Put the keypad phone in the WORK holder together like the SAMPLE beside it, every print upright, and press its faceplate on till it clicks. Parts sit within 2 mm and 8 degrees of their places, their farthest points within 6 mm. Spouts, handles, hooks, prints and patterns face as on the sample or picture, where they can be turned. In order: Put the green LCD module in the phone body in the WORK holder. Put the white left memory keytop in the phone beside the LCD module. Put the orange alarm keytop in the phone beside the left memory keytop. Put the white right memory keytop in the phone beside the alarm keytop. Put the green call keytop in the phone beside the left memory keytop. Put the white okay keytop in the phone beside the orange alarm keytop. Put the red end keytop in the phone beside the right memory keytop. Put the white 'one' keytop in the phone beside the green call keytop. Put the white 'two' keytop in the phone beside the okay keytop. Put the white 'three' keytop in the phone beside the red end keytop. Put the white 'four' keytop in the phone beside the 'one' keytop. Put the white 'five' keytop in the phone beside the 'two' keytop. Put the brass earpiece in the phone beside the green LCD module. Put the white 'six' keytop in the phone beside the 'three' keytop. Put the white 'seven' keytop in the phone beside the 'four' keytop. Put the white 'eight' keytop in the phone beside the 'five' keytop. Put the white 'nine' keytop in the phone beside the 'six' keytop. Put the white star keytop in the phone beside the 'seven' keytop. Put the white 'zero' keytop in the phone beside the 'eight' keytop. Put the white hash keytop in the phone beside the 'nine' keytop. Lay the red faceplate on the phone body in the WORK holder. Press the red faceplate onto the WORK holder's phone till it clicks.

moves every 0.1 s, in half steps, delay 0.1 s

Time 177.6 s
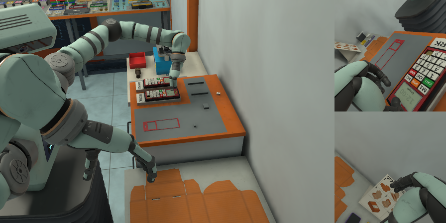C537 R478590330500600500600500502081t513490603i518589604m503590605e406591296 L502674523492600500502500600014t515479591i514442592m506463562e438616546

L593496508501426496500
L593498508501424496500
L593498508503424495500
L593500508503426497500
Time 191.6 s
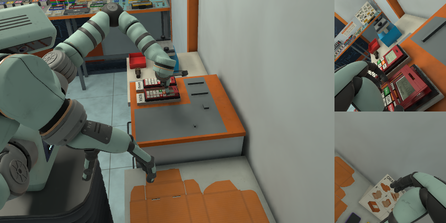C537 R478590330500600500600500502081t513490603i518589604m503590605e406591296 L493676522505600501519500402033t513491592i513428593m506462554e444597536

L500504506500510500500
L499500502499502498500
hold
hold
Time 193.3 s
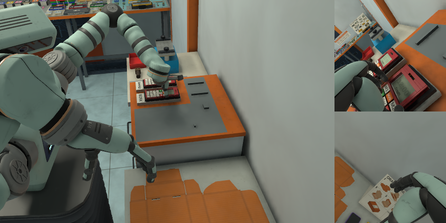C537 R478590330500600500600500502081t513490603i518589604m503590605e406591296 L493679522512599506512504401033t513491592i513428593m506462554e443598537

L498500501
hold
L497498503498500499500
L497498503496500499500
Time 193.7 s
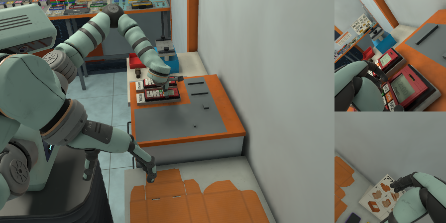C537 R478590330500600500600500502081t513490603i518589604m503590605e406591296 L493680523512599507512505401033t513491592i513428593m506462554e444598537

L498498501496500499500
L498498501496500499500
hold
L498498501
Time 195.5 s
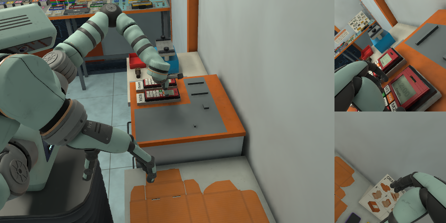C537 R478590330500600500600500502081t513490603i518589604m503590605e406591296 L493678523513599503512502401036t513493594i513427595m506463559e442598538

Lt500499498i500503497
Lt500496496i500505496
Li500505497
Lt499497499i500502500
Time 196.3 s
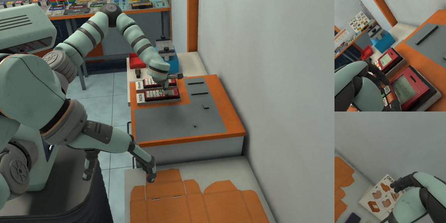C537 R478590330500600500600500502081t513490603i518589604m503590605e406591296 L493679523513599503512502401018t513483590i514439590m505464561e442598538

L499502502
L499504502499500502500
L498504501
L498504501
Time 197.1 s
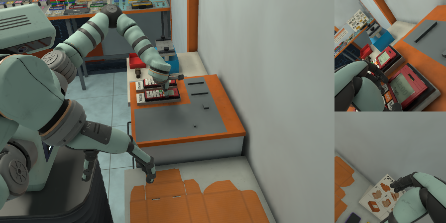C537 R478590329500600500600500502081t513490603i518589604m503590605e406591296 L493680523511599502512500401026t513487590i513433591m505464562e442599538

L497520503
L497522503
L497526505t500502501
L497528505t500503501
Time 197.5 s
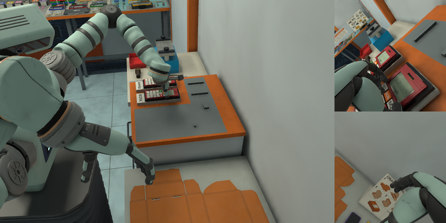C537 R477591329500600500600500502081t513490603i518589604m503590605e406591296 L493681522511599501512500401025t513486590i514432590m505464562e443599538

L497528505501500502500
Lt500504501i499502502
hold
Lt499505501i498503502
Lt499505502
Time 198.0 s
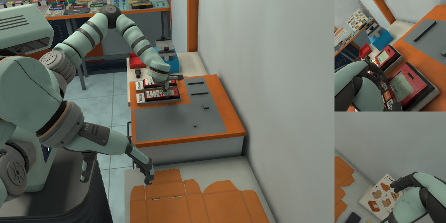C537 R477591329500600500600500502081t513490603i518589604m503590605e406591296 L493681523512599501512499401025t513486590i513433590m505464562e442599539

Lt500505502
Lt500505502i499502503
Lt499506502
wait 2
L499526502
L499522502t499506501
L499514502
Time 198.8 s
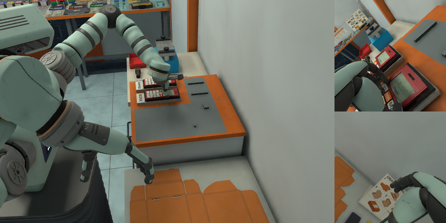C537 R477591329500600500600500502081t513490603i518589604m503590605e406591296 L493680523512599501512499401026t513487591i513434591m505464562e442599539

L499506502t499506501
L498498501i499500501
L498488499t499505500i499499501
L498478499i499498500
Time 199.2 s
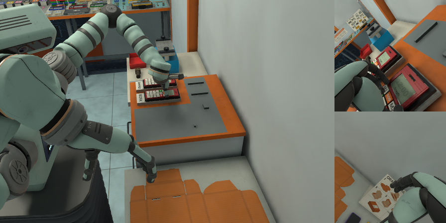C537 R478591330500600500600500502081t513490603i518589604m503590605e406591296 L493680523510599501512500401029t513491592i513435593m505464562e442599539

L496472501t501498499i500499499
L496474501t501496499i500499498
L498478501t500496499
L498486501
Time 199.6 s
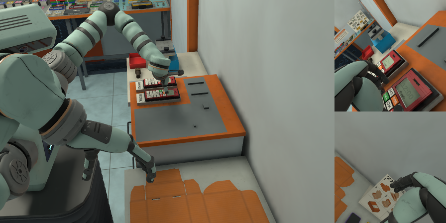C537 R478590330500600500600500502081t513490603i518589604m503590605e406591296 L493675523511599501512500401029t513490591i513434592m505464562e440596539

L498492501t500499500
Lt500499500
hold
L498498501
hold
L498496501t500503500i500497500
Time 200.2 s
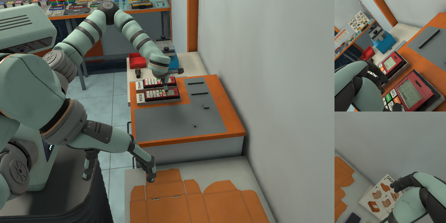C537 R478590330500600500600500502081t513490603i518589604m503590605e406591296 L493673523510599502512500401027t513488591i513433591m505464562e440596539

L494488502t500508506i500492507
L485476500t500512511i500487513
L467450499t500514513i500486513
L449426501t501515507i500488506
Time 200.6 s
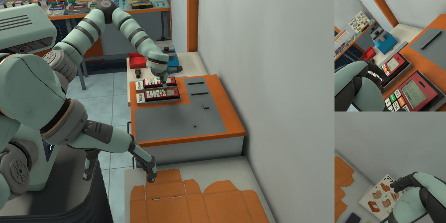C537 R478590330500600500600500502081t513490603i518589604m503590605e406591296 L491669523510599502512500401042t513497599i513422602m505464562e438594540

L436424500t502510502i501492500
L432438499t500506499i500496499
L435464498
L444488498
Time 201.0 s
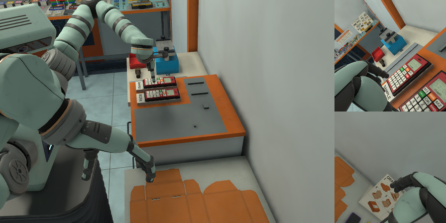C537 R478590330500600500600500502081t513490603i518589604m503590605e406591296 L478655523511599501512500401059t514509603i513411604m505464562e424591545

L463496500
L480498501
L490498501
hold
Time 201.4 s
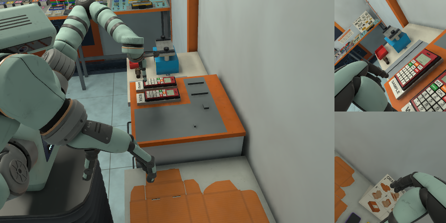C537 R478590330500600500600500502081t513490603i518589604m503590605e406591296 L471655522511599502512500401060t513510603i513411604m505464562e417592547

hold
hold
hold
hold
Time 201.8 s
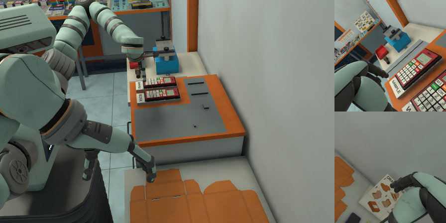C537 R478590330500600500600500502081t513490603i518589604m503590605e406591296 L471655522510599502512500401060t513510603i513411604m505464562e417592547

hold
hold
hold
hold
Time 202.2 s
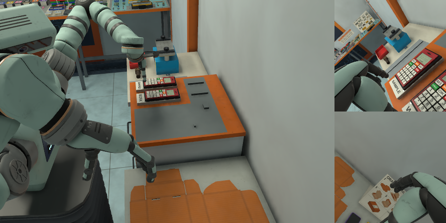C537 R478590330500600500600500502081t513490603i518589604m503590605e406591296 L471655522510599502512500401060t513510603i513411604m505464562e417592547

done
